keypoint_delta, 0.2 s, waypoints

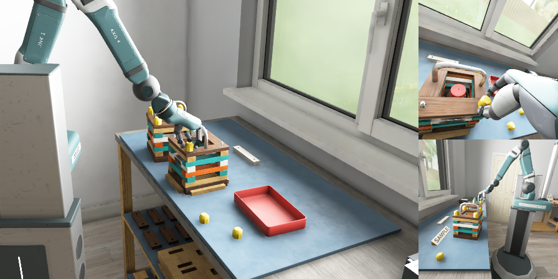R -45 536 1250, 3 96 26, 100 -1 -8, 13, tips 14 27 125, 15 65 126, 6 43 74. Base. Camera 714, 1 38 92, 100 -3 0

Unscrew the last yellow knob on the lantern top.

R504498508507505480481505486t502506498i501496498m500500500 B500500500
